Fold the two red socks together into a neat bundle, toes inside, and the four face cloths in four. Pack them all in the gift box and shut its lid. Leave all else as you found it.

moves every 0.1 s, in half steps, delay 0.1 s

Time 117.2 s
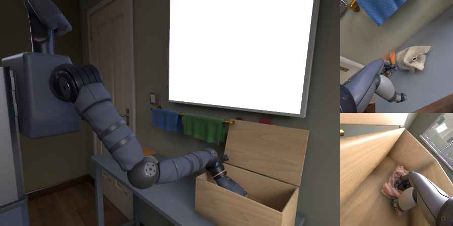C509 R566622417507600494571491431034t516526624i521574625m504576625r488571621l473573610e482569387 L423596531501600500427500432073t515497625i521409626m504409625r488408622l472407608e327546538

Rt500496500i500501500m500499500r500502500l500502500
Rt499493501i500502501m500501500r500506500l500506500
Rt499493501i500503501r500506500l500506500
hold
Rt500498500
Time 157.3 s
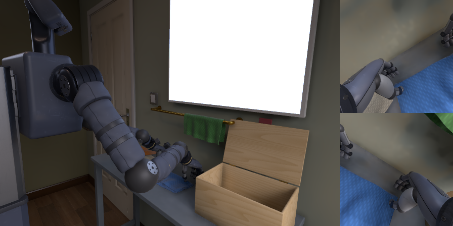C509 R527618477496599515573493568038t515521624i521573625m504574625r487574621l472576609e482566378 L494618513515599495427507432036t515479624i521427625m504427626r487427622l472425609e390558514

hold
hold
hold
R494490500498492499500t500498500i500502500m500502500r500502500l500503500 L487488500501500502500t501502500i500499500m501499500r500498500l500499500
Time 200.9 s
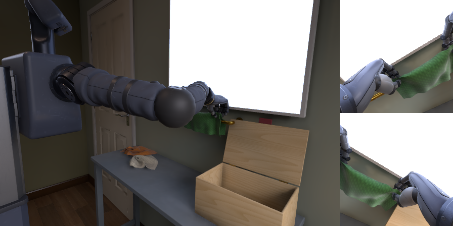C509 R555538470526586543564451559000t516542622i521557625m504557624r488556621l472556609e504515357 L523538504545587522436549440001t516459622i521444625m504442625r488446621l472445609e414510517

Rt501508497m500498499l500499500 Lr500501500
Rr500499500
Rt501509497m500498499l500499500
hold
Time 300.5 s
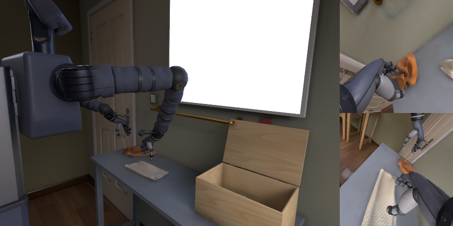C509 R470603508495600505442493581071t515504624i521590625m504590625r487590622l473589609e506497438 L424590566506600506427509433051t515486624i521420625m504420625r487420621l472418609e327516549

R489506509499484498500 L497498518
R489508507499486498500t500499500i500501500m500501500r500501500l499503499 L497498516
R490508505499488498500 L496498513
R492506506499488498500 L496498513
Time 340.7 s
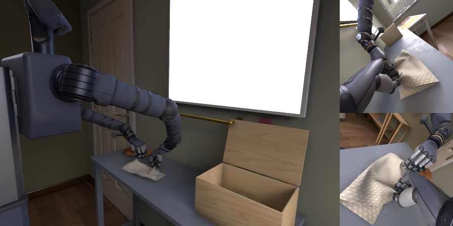C509 R482624515498600502413497549000t516543622i520557624m504559625r487555622l472557609e498529444 L455616528521596482426527562000t516456622i521444625m504448623r487449622l472447609e359545540

R503490490503506505500 L507486498502498501500
R501484490504508507500 L504484495
R501482490504508507500 L500482494502498501500
R500482487505508506500 L496482493
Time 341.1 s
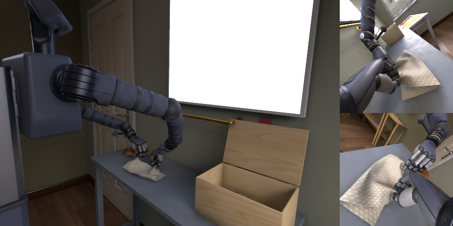C509 R482622513493600504416492553001t516543622i520558624m504559625r487554622l472557609e501528440 L457613528521596483425526561000t516456622i521443625m504448623r487449622l472447609e359543541

R500478487505506506500 L493482488499500502500e493482510
R498478485504506507500 L492480485e492480512
R496476484506506508500 L490480485
R493474481506506508500 L486480483502500501500
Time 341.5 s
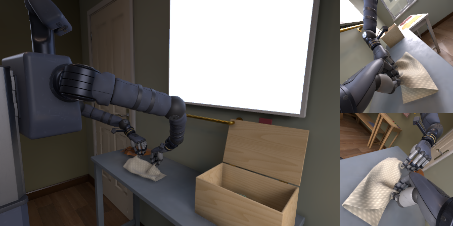C509 R482618511489599508419487557001t516543622i520558624m504559625r487554622l472557609e505525434 L455609526520597484425525561000t516456622i521443625m504448623r487449622l472447609e357539544

R491470481506506508500 L486480483
R490470478504506507500 L486480483
R488470478504506507500 L486478483
R486472477505504506500 L487478481
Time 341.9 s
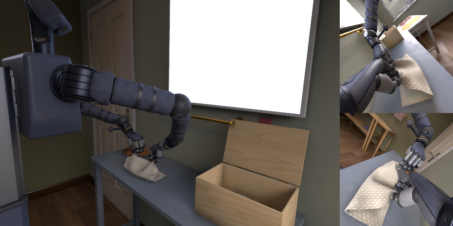C509 R480611506484598513423480560001t516543622i520558625m504559625r487554622l472557609e509522425 L452605522520597485424525561000t516456622i521443625m504448623r487449622l472447609e353536546

R486472477 L485478481
R484472477499500502500 L485478481
R482472476499500502500 L485480481
R482472476 L483482480
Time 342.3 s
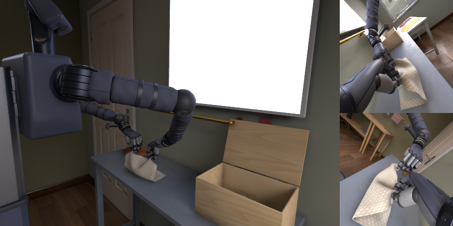C509 R476604501481597515425476561001t516543622i520558625m504559625r487554622l472557609e513517417 L449599517519597485425525561000t516456622i521443625m504448623r487449622l472447609e349532548

R480472475 L483486480
R480476477 L485490481e490484505
R480480475 L485494481
R480486475 L485498481
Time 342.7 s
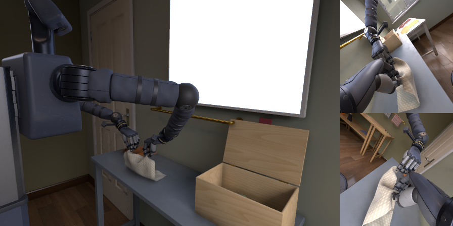C509 R473599496481597515425476561001t516543622i520558625m504559625r487554622l472557609e514513413 L446596514520597485425525561000t516456622i521443625m504448623r487449622l472447609e346529549

R480492477 L485500481
R482498478 L485502481
R482502478 L484504483
R482506478 L486506483
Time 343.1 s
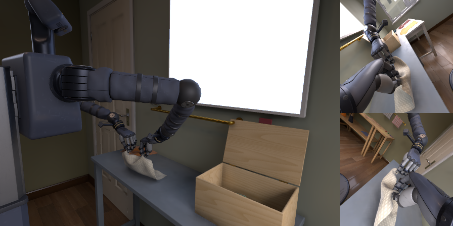C509 R468597491481597515425476561001t516543622i520558625m504559625r487554622l472557609e515510410 L442596509519597485424525561000t516456622i521443625m504448623r487449622l472447609e344528549

R483506478 L486508483
R485508481 L488508484
R484508483 L487508486
R486510483 L489508486
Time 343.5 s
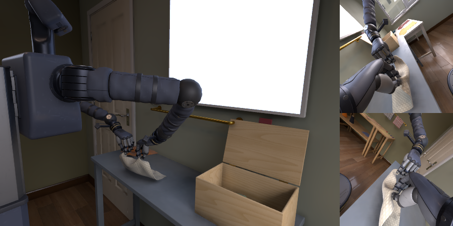C509 R464598486481597515425476561001t516543622i520558625m504559625r487554622l472557609e515510408 L439598506519597485424525561000t516456622i521443625m504448623r487449622l472447609e342528549

R488510484 L491508489
R493508489 L494506492
Le504496501
hold
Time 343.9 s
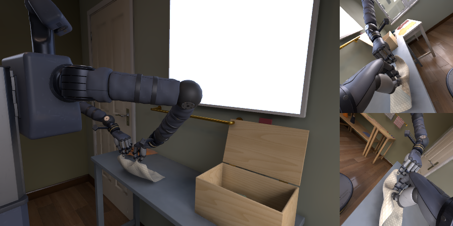C509 R462600483481597515425476561001t516543622i520558625m504559625r487554622l472557609e515511406 L437600503519597485424525561000t516456622i521443625m504448623r487449622l472447609e342528549

hold
hold
hold
hold
R497504495500502500500 L499506498500504500500
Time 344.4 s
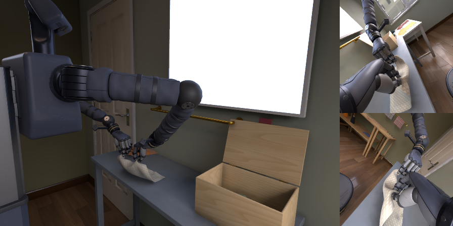C509 R462600483481597515425476561001t516543622i520558625m504559625r487554622l472557609e515511406 L437600503519597485425525561000t516456622i521443625m504448623r487449622l472447609e342528549

R497510491500504500500 L499512496500506500500
R495514488500506500500 L500516494500506500500
R497516489500506500500 L500518494499506502500
R499516489500506500500 L499518496499506502500
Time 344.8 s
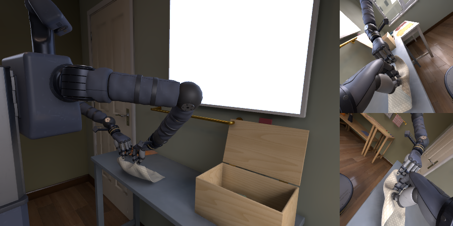C509 R461603481482597515427476564001t516543622i520558625m504559625r487554622l472557609e515512405 L437602502518597484427525564000t516456622i521444625m504448623r487449622l472447609e343530548

R498516493 L501518496500504500500
R501516498501502498500 L502518499
R505516506 L505516506502502501500
R509514511 L509516511
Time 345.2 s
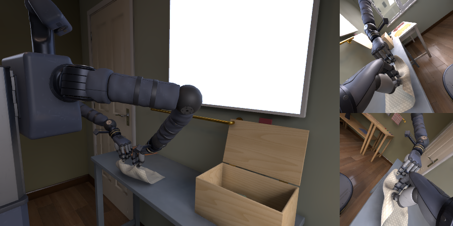C509 R461606480483597516428476566001t516543622i520558625m504559625r487554622l472557609e515515404 L438606502518597484429524566000t516456622i521444625m504448623r487449622l472447609e344533547

R516514517498500499500 L516514515501500502500
R519514520497500497500 L519512520503500503500
R518512522497500497500 L520512523503500503500
R518512522497500497500 L519514520503500503500e523500499
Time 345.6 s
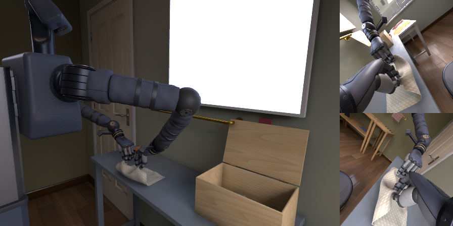C509 R465610484484598514428478566001t516543622i520558625m504559625r487554622l472557609e515517407 L441609506516598485429522567000t516456622i521444625m504448623r487449622l472447609e347535546

R517512520499500498500 L520514518e523502499
R517512520499500498500 L519512520502500501500
R517512520499500498500 L518510518501500502500
R517512520499500498500 L517510520
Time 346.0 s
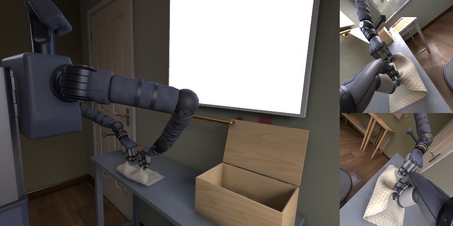C509 R469612489486598513428481566001t516543622i520558625m504559625r487554622l472557609e514518412 L445612510514598486428520567000t516456622i521444625m504448623r487449622l472447609e352537545

R518512518 L517512520502498501500
R518510518499500498500 L518512518504498501500
R516512517 L516512515503500503500
R514512517499502498500 L514512515
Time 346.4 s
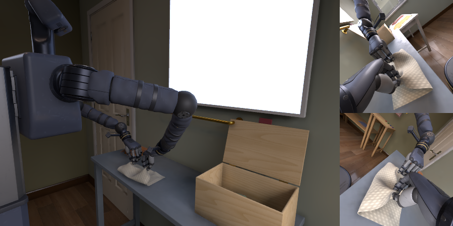C509 R473615493487598512427483566001t516543622i520558625m504559625r487554622l472557609e513520415 L449615514513598488428517567000t516456622i521443625m504448623r487449622l472447609e356538544

R514512517 L514512515502500501500
R514512517499500498500 L514512515502500501500
R511512514 L513512514501500502500
R511510512499500498500 L511510512
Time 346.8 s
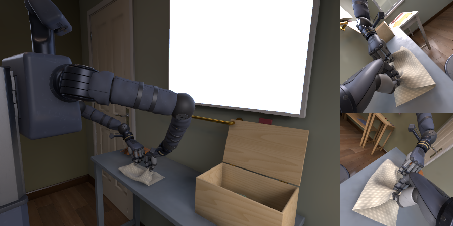C509 R476618496489599511427484567001t516543622i520558625m504559625r487554622l472557609e511522419 L452618518511599489428516567000t516456622i521443625m504448623r487449622l472447609e360540543

R510508509 L509508511502500501500
R508508509499500498500 L510508509502500501500
R506508508 L508508509502500501500
R505504506
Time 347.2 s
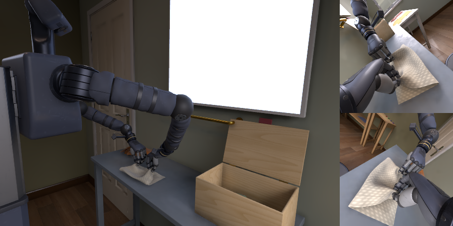C509 R478620499490599510427486567001t516543622i520558625m504559625r487554622l472557609e510523421 L455620520511599490428515567000t516456622i521443625m504448623r487449622l472447609e363542541

hold
hold
hold
R501500502 L501500502501500502500
R503500503498500499500 L505500506
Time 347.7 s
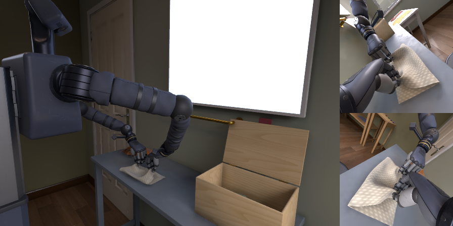C509 R478620499490599510427486567001t516543622i520558625m504559625r487554622l472557609e510524422 L455620520511599490428514567000t516456622i521443625m504448623r487449622l472447609e363542541

R505500506 L508500507
R506500508498500499500 L508500507502500501500
R506500508497500497500 L506500508503500503500
R507500506 L506500508
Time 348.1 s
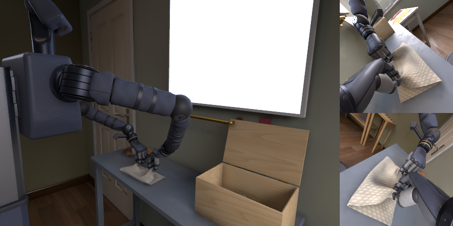C509 R479620500490599508427487567001t516543622i520558624m504559625r487554622l472557609e510524424 L456620522509599491427513568000t516456622i521443625m504448623r487449622l472447609e365542541

R505500506 L508500509501498502500e513492500
R505500504498500499500 L507500506e510492501
Rt501507498i500494498m500497499r500501500l500501500 L503498503t501494498i499507498m500498501r500498500l500498500
R503498497t500496501i500501500m500502500r500506500l500506500 L497500503t500504501i499501499m500494502r500493500l500494500
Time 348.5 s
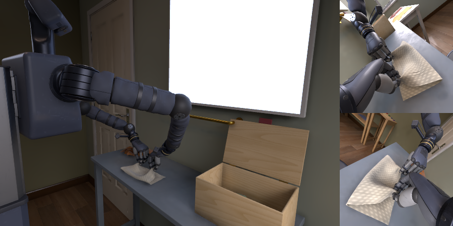C509 R481620501492599507427489567001t516543622i520558624m504559625r487554622l472557609e509523426 L458620524507599493427510567000t516456622i521443625m504448623r487449622l472447609e368540541

R504496495t499487503i501506501m500506501r500508500l501507500 L494496507t499514502i500493500m500488502r500490500l500487500
R506494493m500504501r500508500l500507500 L492496506t500512503i500496500m500492502l500493500
R506494493t500485502i500510501m500508501r500510500l500508500 L493494504t500516502i500488501m500489501r500491500l500490500
R508494494t500495500i500503500m500502500r500504500l500505500 L493492504t500506501i500496500m500497500l501496500
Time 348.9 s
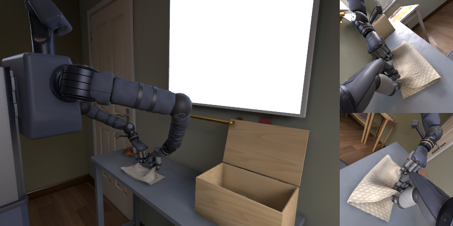C509 R482620501492599507427490567015t515533624i521562625m504563626r487562622l473563609e510522425 L457620525507599493427510567013t515466624i521439625m504438625r487440621l472436610e367540541

R508492494t500491500i500508500m500509500r500509500l500510500 L492492506t500510500i500490500m500491500r500490500l501490500
R506490493t500498500i500501500m500502500r500502500l500503500 L493492508t500502500i500498500m500498500r500496500l500497500
R506490493t500491500i500509500m500509500r500509500l500509500 L494488507t500509500i500491500m500491500r500490500l500490500
R506488493t500498500i500502500m500502500r500502500l500502500 L494486505t500502500i500498500m500498500r500497500l500497500
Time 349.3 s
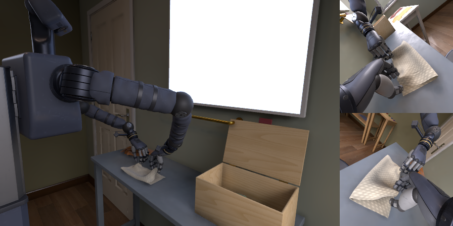C509 R483618499492599507427490567031t515524625i521570626m504570626r487571622l473573609e511521423 L455618526507599493427510567031t515476625i521430625m504430625r487430622l473428610e365539542

R501488496t500493500i500507500m500507500r500507500l500507500 L492486506500498500500t500507500i500494500m500493500r500493500l500493499
R498488499t500498500i500502500m500502500r500502500l500502500 L491484508500496500500t500502500i500498500m500498500r500498500l500498499
R498488499t500495500i500505500m500505500r500505500l500505500 L491482510500492500500t500504500i500496500m500496500r500496500l500496500
R496486499i500502500m500502500r500502500l500502500 L490480512500490500500
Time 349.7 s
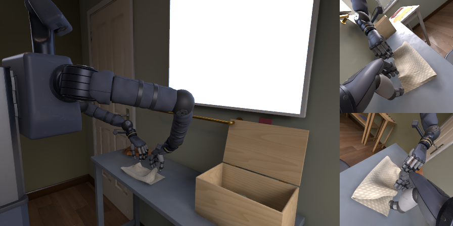C509 R484616498492599507427490567043t515518625i521576626m504576626r487577622l472579610e511519422 L454615528508599493426510566042t515482625i521425625m504424625r487424622l472422609e363537544

R496486499499500498500t500496500i500504500m500504500r500504500l500504500 L487478515500488500500t500503500i500498500m500498500l500498500
R496484499 L485476514500488500500i500498500m500498500r500498500l500499500
R492484500t500497500i500504500m500503500r500503500l500503500 L484474518500486500500r500499500l500499500e475472514
R492484500498500499500t500497500m500503500r500503500l500502500 L483474522500484500500t500501500r500499500l500499500
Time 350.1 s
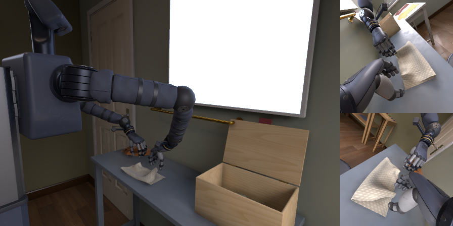C509 R483612498493600506427491567050t515514625i521580626m504580626r487580622l472583610e512515422 L451610530508599494420510559047t515484625i521422625m504422625r487421622l472419609e357533546

R492484500t500497500i500503500r500503500l500503500 L482474524500482500500t500501500i500499500
R489486501t501497500i500503500m500503500r500503500 L480474525500480500500m500499500r500499500l500499500
R489486501499500498500t501497500l500502500 L477474529500476500500t500501500
R487488500t500496500i500503500m500503500r500503500l500503500 L474474532501472502500i500499500
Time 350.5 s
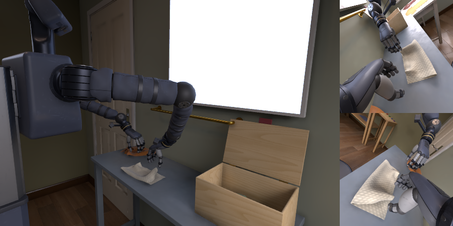C509 R481609498493600505427491568057t515511625i521583626m504583626r487584622l472586610e512512422 L447604536509599495413510548049t515485625i521421625m504421625r487420622l472418609e351527549

R489492503 L473472536501470502500
R487496500498500499500t500497500i500503500m500503500r500503500l500502499 L474472538501470502500e470452510
R487496500 L474474540501468502500e472448509
R485496502t500498500i500502500m500502500r500502500l500502499 L473476542501466502500t500501500r500499500
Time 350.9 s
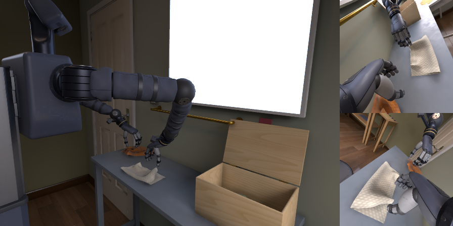C509 R478607498495600504427493568065t515507625i521587626m504587626r487587622l472589609e512508425 L440598545508600498403508524051t515486625i521420625m504420625r487420622l472418609e342515552

R482496503499500498500 L471480542499466504500
R482498505t500498500i500502500m500502500r500502500l500502500 L472482538499466502500
R482498505 L475486536500468500500
R480498505t500498500i500502500m500502500r500502500l501501500 L477488535500470500500
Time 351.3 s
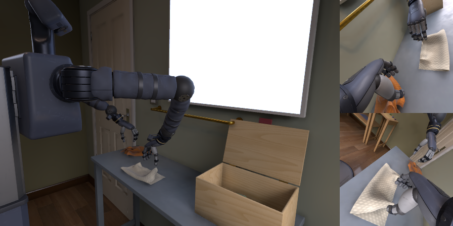C509 R475607499496600503427495568068t515506625i521588626m504588626r487589622l472591608e511507427 L435594553507600500400507501051t515487625i521420625m504420625r487419621l472418609e337510552

R480498505498500499500 L480490534499470502500
R480498505t500498500m500502500r501502500l500501500 L480492532499472502500
R479498506 L480492532500474500500
R481498507499500498500i500501500r500501500 L479492529500474500500
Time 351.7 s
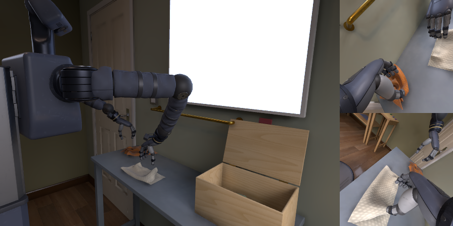C509 R471606500496600502427496568071t515504625i521590626m504590626r487591622l473592608e510505430 L430591561506600501403507479051t515487625i521420625m504420625r487419621l472418609e332510551

R481498507 L482494526500476500500
R482500505t500499500l500502499 L485496523500478500500
R482500505 L487498521500480500500e492502498
R484500504 L490496520502482501500e496500499
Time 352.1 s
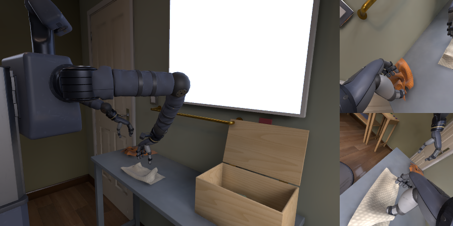C509 R466606502497600502427497568073t515503625i521591626m504591626r487591622l472591608e508503434 L426590567506600502408507461051t515487625i521420625m504420625r487419621l472418609e327512550

R486500504 L491498518502484501500
R488500505 L490500514500486500500
R493498502 L493498508
L498500501500498500500
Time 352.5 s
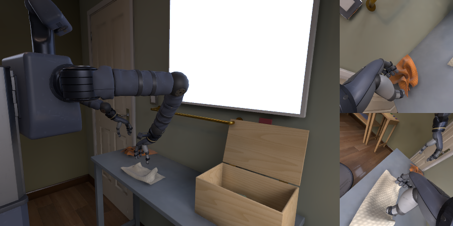C509 R463606503497600502427497568074t515502625i521591626m504591626r487592622l473590609e507503437 L424590571506600504414507450051t515487625i521420625m504420625r487419621l472418609e326512550

hold
hold
hold
hold
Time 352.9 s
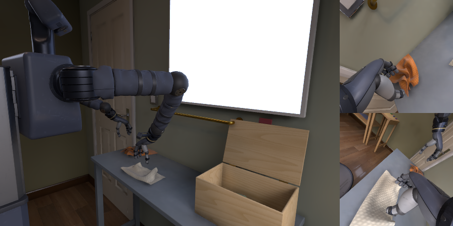C509 R463606503497600502427497568074t515502625i521591626m504591626r487592622l473590609e507502437 L424590571506600504414507449051t515487625i521420625m504420625r487419621l472418609e326513550

R500506500
R501514498
R499518498
R499520498499500498500
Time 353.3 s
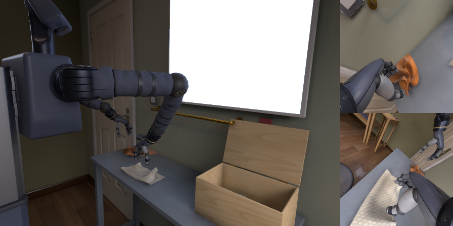C509 R463608503497600502427497568074t515502625i521591626m504591626r487592622l473590609e507504437 L423590571506600504414507449051t515487625i521420625m504420625r487419621l472418609e326513550

R501524498
R501526498i500501500
R499526498t500504500i500499500m500499499
R499526496t500499500i500501500m500500499
